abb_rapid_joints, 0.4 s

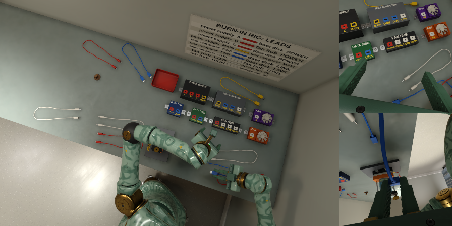R joints 104 16 -70 78 -85 103 -90, 490 51 174, -44 60 -67, -82 -57 2, 16. L joints 134 44 -83 106 125 -116 101, 569 197 274, 57 1 -82, 0 -100 -1, 90. Torso joints 193. Base. Camera 375 271 1272, 13 13 -98, 74 -67 1
T_ROB_R: MoveAbsJ [104.1,15.6,-69.8,77.9,-85.4,103.1,-89.6], vmax, fine, tool0;
T_ROB_R: g_MoveTo 15.8;
T_ROB_L: MoveAbsJ [134.1,43.8,-83.0,106.5,124.8,-115.6,100.5], vmax, fine, tool0;
T_ROB_L: g_MoveTo 90.0;
Set_torso [193.0];
Set_base [0.0,0.0,0.0];

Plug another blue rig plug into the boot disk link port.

T_ROB_R: MoveAbsJ [114.2,17.1,-70.6,67.3,-85.2,113.5,-97.7], vmax, fine, tool0;
T_ROB_R: g_MoveTo 0.0;
Set_base [0.0,0.1,0.0];
